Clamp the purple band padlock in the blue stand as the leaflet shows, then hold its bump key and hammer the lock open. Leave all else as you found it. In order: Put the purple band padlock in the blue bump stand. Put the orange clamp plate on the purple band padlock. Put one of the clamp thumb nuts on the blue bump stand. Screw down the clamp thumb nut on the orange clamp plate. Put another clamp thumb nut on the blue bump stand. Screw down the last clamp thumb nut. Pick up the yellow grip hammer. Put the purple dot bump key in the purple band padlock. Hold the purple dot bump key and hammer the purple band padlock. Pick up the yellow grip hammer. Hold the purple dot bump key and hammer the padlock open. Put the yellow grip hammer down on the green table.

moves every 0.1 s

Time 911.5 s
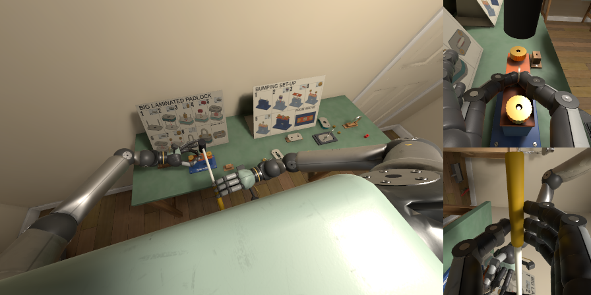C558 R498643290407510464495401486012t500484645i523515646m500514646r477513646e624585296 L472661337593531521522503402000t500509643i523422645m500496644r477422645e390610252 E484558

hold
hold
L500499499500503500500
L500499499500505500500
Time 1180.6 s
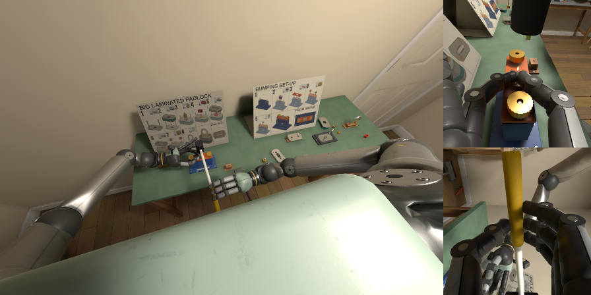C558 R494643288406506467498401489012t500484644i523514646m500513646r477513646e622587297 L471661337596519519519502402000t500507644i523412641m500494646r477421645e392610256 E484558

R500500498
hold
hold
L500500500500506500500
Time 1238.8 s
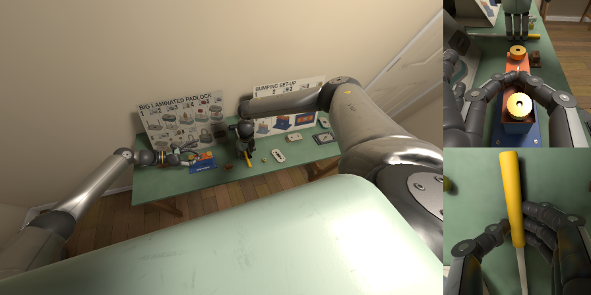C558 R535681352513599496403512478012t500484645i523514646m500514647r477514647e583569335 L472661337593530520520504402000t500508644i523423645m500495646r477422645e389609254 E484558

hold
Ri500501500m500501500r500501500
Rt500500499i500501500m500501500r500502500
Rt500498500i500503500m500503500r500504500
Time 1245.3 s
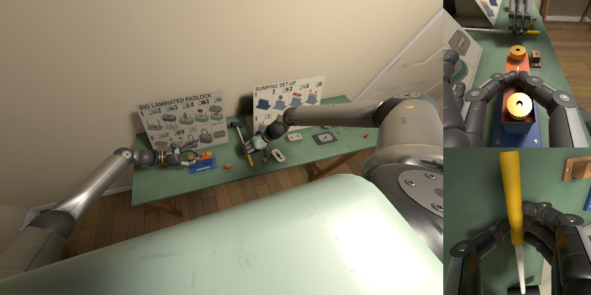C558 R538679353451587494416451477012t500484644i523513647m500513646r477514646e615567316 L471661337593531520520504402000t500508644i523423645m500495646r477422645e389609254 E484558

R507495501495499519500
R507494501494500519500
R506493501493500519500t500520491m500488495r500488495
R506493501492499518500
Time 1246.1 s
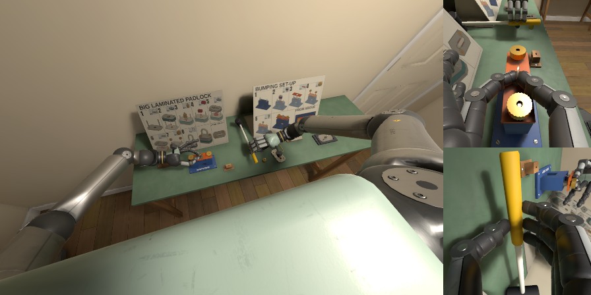C558 R543673354413545479455411494012t500483644i523513647m500513646r477513646e615577313 L471661337593531520520504402000t500508644i523423645m500495646r477422645e389609254 E484558

R505489501490501517500
R505488501489501517500
R504486501490502517500
R505483499491502517500
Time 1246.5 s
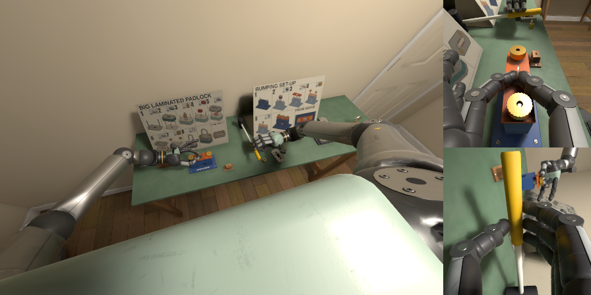C558 R546667355405518476479403510012t500483644i523513647m500513646r477513646e609587312 L471661337593531520520504402000t500508644i523423645m500495646r477422645e389609253 E484558

R505478489495501516500
R505474479498501514500
R505475467502499509500
R503477460505497505500
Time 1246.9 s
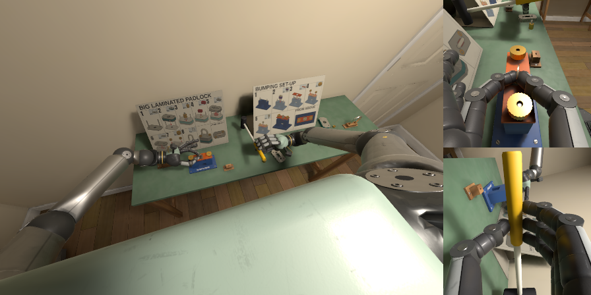C558 R548657347403499476498401514012t500483644i523513647m500513646r477512646e615588305 L471661337593531520520504402000t500508644i523423645m500495646r477422645e389609253 E484558

R502479459506497503500
R502481462505497502500i500486494r500490496
R501484467505498501500
R501486471505498501500 Lt500483491m500527483
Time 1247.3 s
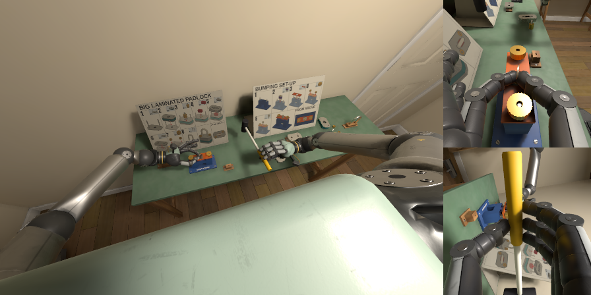C558 R549649331404498472500400507012t500483644i523513647m500513646r477512646e626579297 L471661338593530520520504402000t500508644i523423645m500495646r477422645e389609254 E484558

R501487474504498501500 Lt500482490m500528482
R501489478503498501500 Lt500481489m500530480
R501491483503498501500
R501493486
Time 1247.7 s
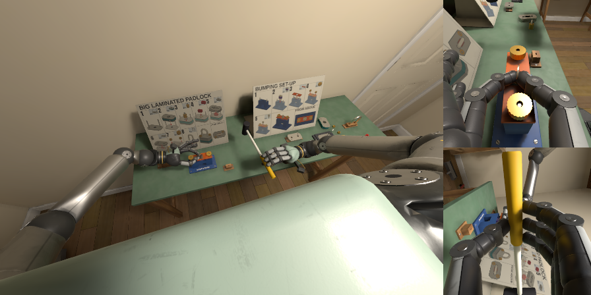C558 R550645322405498470501400502012t500483644i523513647m500513646r477512646e631573293 L471661338593531520520504402000t500508644i523423645m500495646r477422645e389609254 E484558

R500496491
R499498496501500501500
hold
hold
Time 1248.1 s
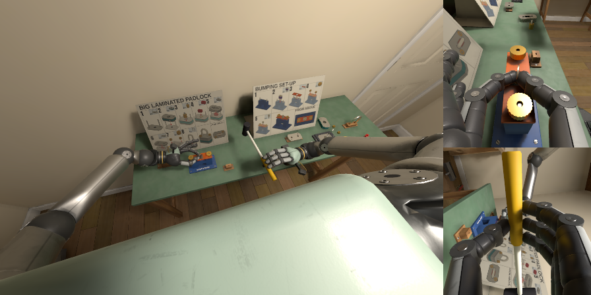C558 R550644320405498469502400502012t500483644i523513647m500513646r477512646e631572292 L471661338593531520520504402000t500508644i523423645m500495646r477422645e389609254 E484558

R491499494502499500500
R482498488
R473497483503499499500
R468497480503500499500
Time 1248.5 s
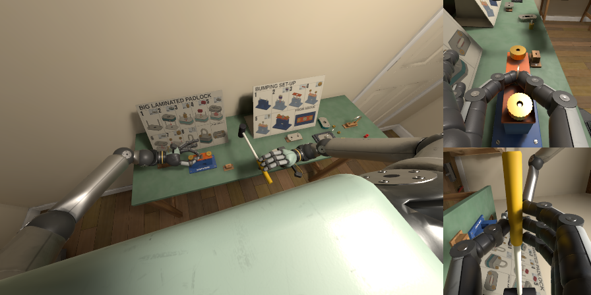C558 R543644316405499468501400500012t500483644i523513647m500513646r477512645e632572291 L471661338593531520520504402000t500508644i523423645m500495646r477422645e389609254 E484558

R462497477504500500500
R459497474504500501500
R457496473504499501500
R457495472503500501500e494510504
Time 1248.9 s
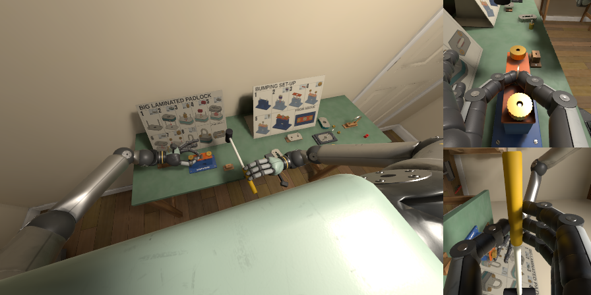C558 R526643305405500467502400495012t500483644i523513647m500513646r477512645e631575291 L471661338593531520520504402000t500508644i523423645m500495646r477422645e389609254 E484558

R459495473503500501500
R460496475503500501500
R463498478503500501500
R467500484
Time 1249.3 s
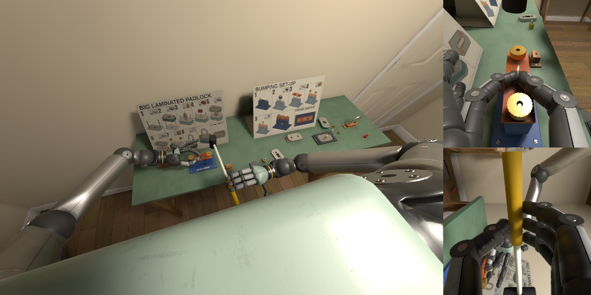C558 R509642295405499467504400491012t500483644i523513647m500513646r477512645e628581293 L471661338593530520520504402000t500508644i523423645m500495646r477422645e389609254 E484558

R471502488
R475503492
R480503494
R484503496
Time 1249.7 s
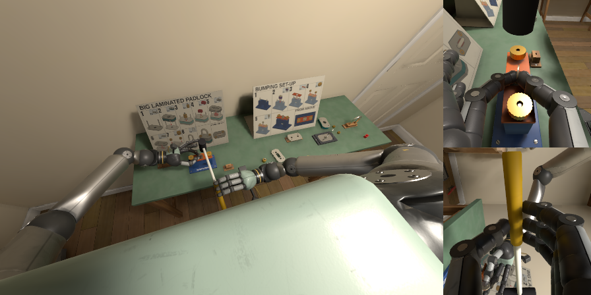C558 R498643291405499467504400491012t500483644i523513647m500513646r477512646e623588294 L471661338593530520520504402000t500508644i523423645m500495646r477422645e389609254 E484558

R491501497t500520491i500485493r500491496
hold
hold
hold
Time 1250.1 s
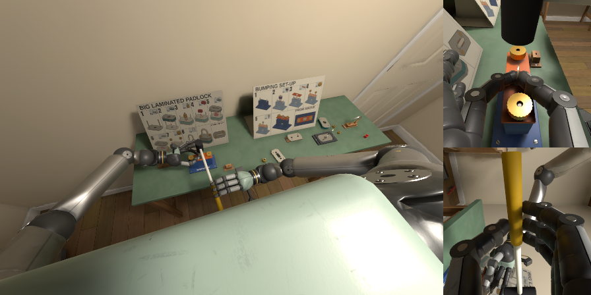C558 R496644291405499467504400491012t500483644i523513646m500513646r477512645e622590294 L471661338593530520520504402000t500508644i523423645m500495646r477422645e389609254 E484558

R498500498499501504500
R496500496498501509500
R496500496498500510500
R496500497498500509500
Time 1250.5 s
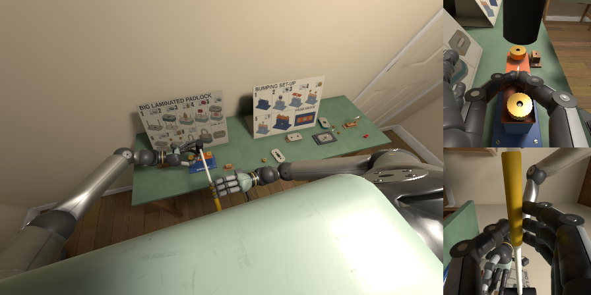C558 R495644290406489468513401494012t500483645i523513646m500513646r477512645e619594293 L471661338593530520520504402000t500508644i523423645m500495646r477422645e389609254 E484558

R497500498499500506500
hold
hold
hold
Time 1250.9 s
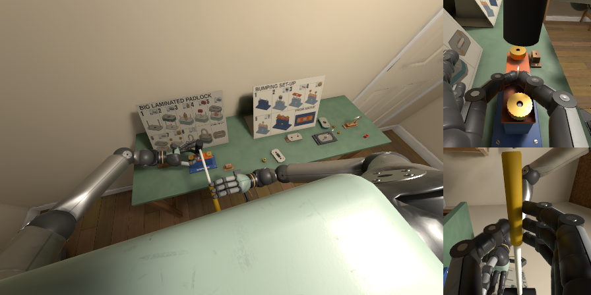C558 R494644290407484468518402495012t500483645i523513646m500513646r477512645e618597293 L471661338593530520520504402000t500508644i523423645m500495646r477422645e389609254 E484558

L499499501500502500500
L499499502500504500500
L499499502500504500500
hold
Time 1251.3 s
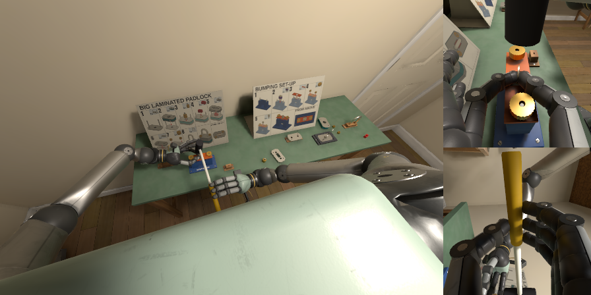C558 R494644290406484468518402495012t500483645i523513646m500513646r477512645e618597293 L471661338594530516516503401000t500509644i523423645m500495646r477422645e390607258 E484558

hold
R499478495507501504500
R498455492514502508500
R489439493519503509500e512478506
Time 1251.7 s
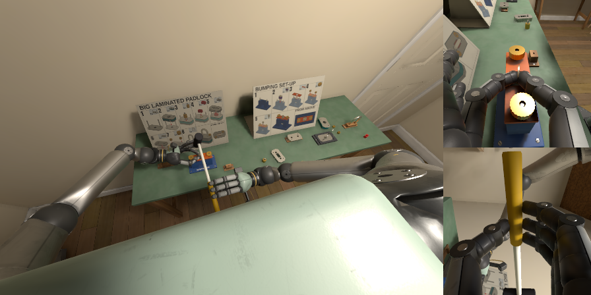C558 R493631288407482468525405482012t500483645i523513646m500513646r477512645e621593293 L471661338594530516516503401000t500509644i523423645m500495646r477422645e390607258 E484558

R482440495519503508500
R488475497509501504500
R501523499494499498500
R511562505480497494500
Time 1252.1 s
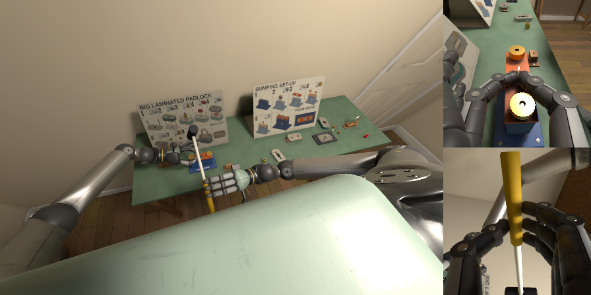C558 R490628288407481468527406478012t500483645i523513646m500513646r477512645e622591294 L472661338594530516516503401000t500509644i523423645m500495646r477422645e391607258 E484558

R515584510473495491500
R517595512470494490500
R512543506486497495500
R506467496510502503500i500489495r500488496
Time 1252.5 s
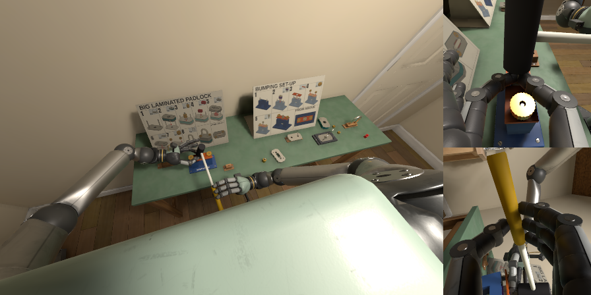C558 R496653291407480468519402507012t500483645i523511645m500512645r477514646e612604292 L471661338594530516515503401000t500509644i523423645m500496646r477422645e390607258 E484558

R502419490526505508500i500492497r500485495e536452504 Lm500528482
R499441491519504506500i500487495r500491497
R496504496499499499500
R495536499489497496500
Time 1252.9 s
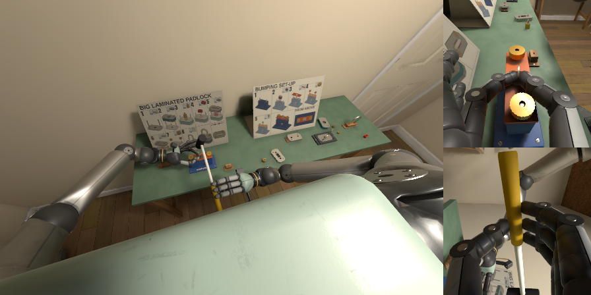C558 R496640289407481468522403492012t500482645i523512646m500512645r477512645e620593293 L471661339594530516516503401000t500509644i523423645m500496646r477422645e390607259 E484558

R496523500492499498500
R498505499
hold
hold
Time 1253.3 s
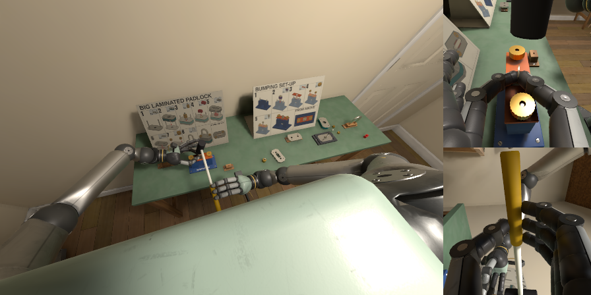C558 R495644289407481469521402497012t500482645i523513646m500512645r477512645e618597293 L471661338594530516516503401000t500509644i523423645m500496646r477422645e390607258 E484558

R499477498508501498500
R496454496516502498500
R487441495520503501500
R480446494518503504500
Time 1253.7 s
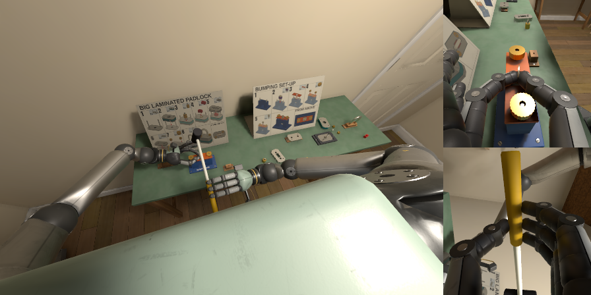C558 R491625288406488469521405475012t500482645i523513646m500512645r477512645e623588294 L471661338594530516516503401000t500509644i523423645m500496646r477422645e390607258 E484558

R487481496507501502500
R500524499493498498500
R511561506481496494500e485523502
R516581512474495491500e477532503
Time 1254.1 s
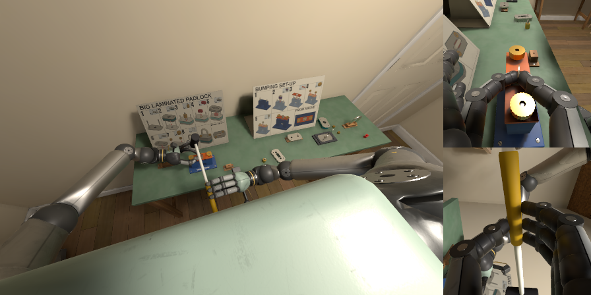C558 R492639289406488467516402490012t500482645i523512646m500512645r477512646e621592295 L471661338594530516516503401000t500509644i523423645m500496646r477422645e390607259 E484558

R518589514472495490500e470537501
R515554508483497494500
R510483498506501501500i500490496r500487495
R505427491523504507500i500495498r500481493
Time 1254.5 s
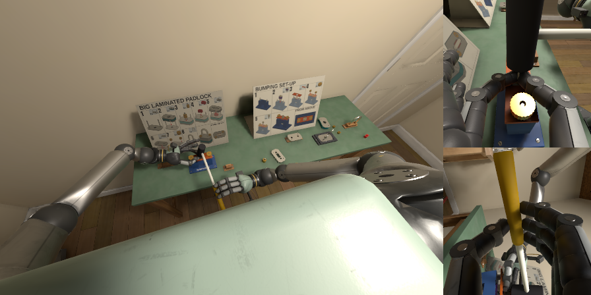C558 R498648291407488467513401499012t500482645i523513646m500512645r477512645e616598294 L471661338594530516515503401000t500509644i523423645m500496646r477422645e390607258 E484558

R502426489523504507500i500490496r500487495
R496482493505501501500t500521491i500486494r500492497
R491526498491499497500
R492526500i500488495r500490496
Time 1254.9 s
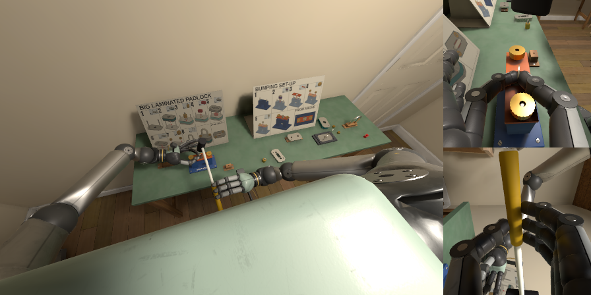C558 R496642289406488467514401494012t500482645i523512646m500512645r477512646e621592293 L471661338594530516516503401000t500509644i523423645m500496646r477422645e390607258 E484558

R497509499497499500500
hold
hold
L499499502
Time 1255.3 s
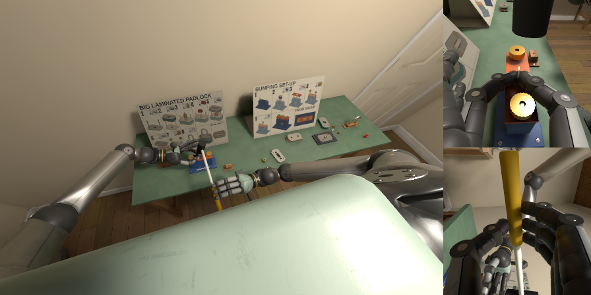C558 R496643289406488467515401496012t500482645i523512646m500512645r477512646e620594293 L471661338594530516516503401000t500509644i523423645m500496646r477422645e390607258 E484558

L499499502500501500500
R499499500501500500500
L499499502
hold
hold
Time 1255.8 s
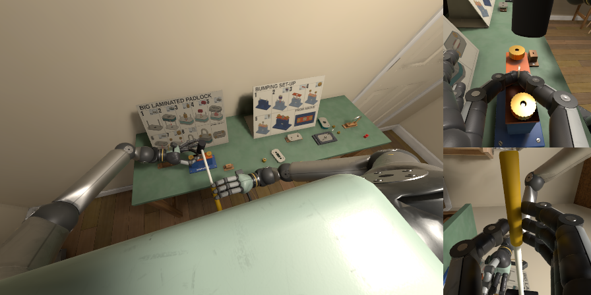C558 R496643289406488467514401496012t500482645i523512646m500512645r477512646e620594294 L471661338594530515514503401000t500509644i523423645m500496645r477422645e391607260 E484558

R498477498508501499500
R493454497516502499500
R481438495521503502500
R473440494520503505500e504485508
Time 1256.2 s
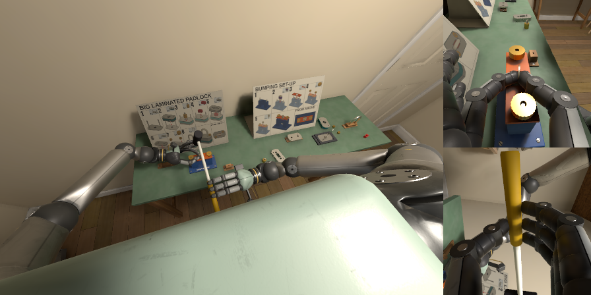C558 R492627288405494468514404476012t500482645i523512646m500512645r477511645e624586294 L471661339594531515514503401000t500509644i523423645m500496645r477422645e390607260 E484558

R483475495508501503500
R499522499493498498500
R513562506481496494500
R520583512474495492500
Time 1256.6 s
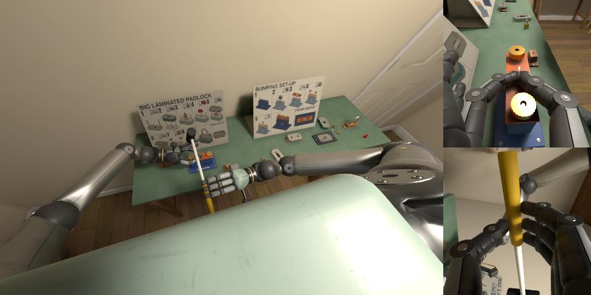C558 R490632288406494466513403482012t500482645i523512646m500512645r477512646e622589296 L471661339594530515514503401000t500509644i523423645m500496645r477422645e391607260 E484558

R523592514471495490500
R519548508
R513474499508502502500i500490496m500490496r500488495
R510423492525505508500i500494497r500484493e538449496
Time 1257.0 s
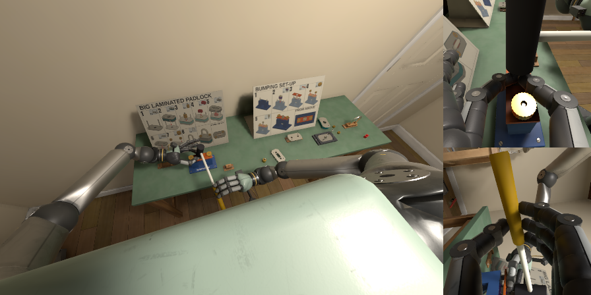C558 R498649291407493465507400501012t500482645i523512646m500512645r477512646e619594294 L471661338594530515514503401000t500509644i523423645m500496645r477422645e391607259 E484558

R503437490520504506500i500489495r500490495 L499498502501500500500
R492496494501500500500
R487534499489498497500 L499499502
R491525500492498498500 Lt500478488m500527483
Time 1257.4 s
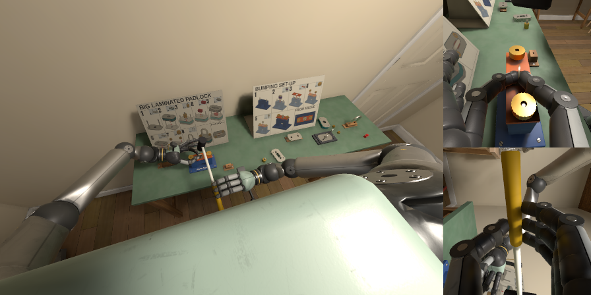C558 R496641290406494466509401492012t500482645i523513646m500512645r477511645e622590295 L471661339594530514514503401000t500509644i523423645m500496645r477422645e391607260 E484558

hold
R501500498500500500500
hold
hold
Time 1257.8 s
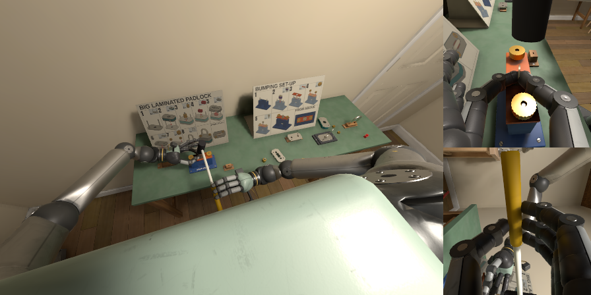C558 R496643289406493466509401495012t500482645i523513646m500512645r477511645e621591295 L471661339594530514514503401000t500509644i523423645m500496645r477422645e391607260 E484558

R500478499509500501500
R498456497517501503500
R484444495520502505500t500522490i500487495r500492497
R471449493517503505500
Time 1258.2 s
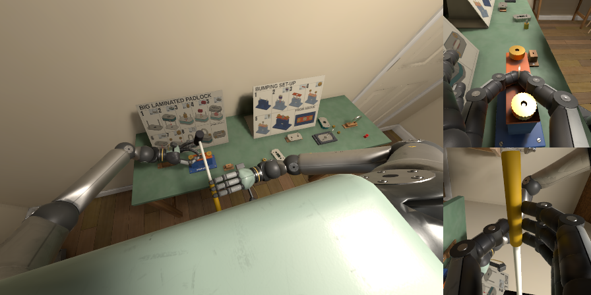C558 R493627288406497466512404476012t500482645i523513646m500512645r477511645e625584295 L471661339594530514514503401000t500509644i523423645m500496645r477422645e390607260 E484558

R480484494506501502500
R497524499493498498500
R513560507481496494500
R522579514475496492500e480527503
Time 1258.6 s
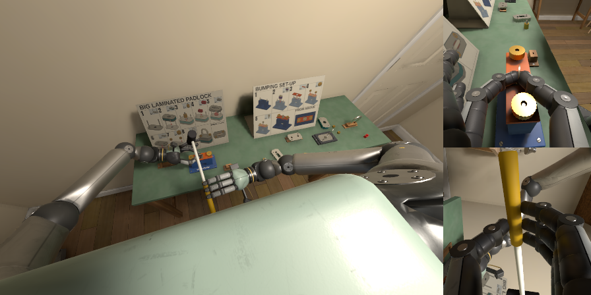C558 R491634289407496465510402483012t500482645i523512646m500512645r477512645e621589296 L471661339594530514514503401000t500509644i523423645m500496646r477422645e391607260 E484558

R525587516473495491500
R522552511484497494500
R517482500505501501500i500492497r500487495
R514429493522504506500i500496498r500482493
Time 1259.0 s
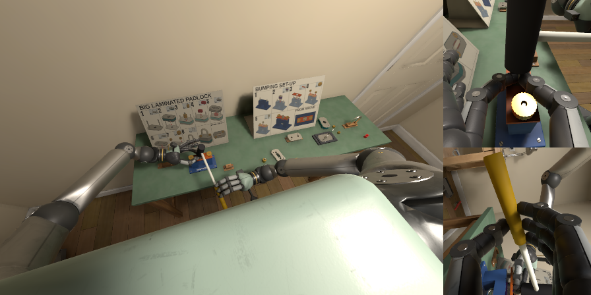C558 R500652292408495462505400502012t500482645i523511645m500512645r477514646e618594296 L471661338594530514514503401000t500510644i523423645m500496645r477422645e391607259 E484558

R508427490523504507500i500492497r500487495
R493481492506501502500i500487494r500492497
R482525497492499498500
R485525499491498498500
